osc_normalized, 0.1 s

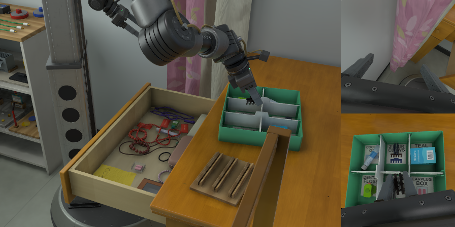R 495 -281 856, 52 -3 -85, -6 -100 0, 23. L 130 363 839, 77 -4 -64, -6 -100 -2, 110. Base. Camera 149 -1378 1526, 6 84 -54, 100 -7 0

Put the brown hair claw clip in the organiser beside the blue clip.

[0.105, 0.005, 0.001, 0.002, 0.005, -0.086, 0.62, 0.000, 0.000, 0.000, 0.000, 0.000, 0.000, -1.00, 0.000, 0.000, 0.000]
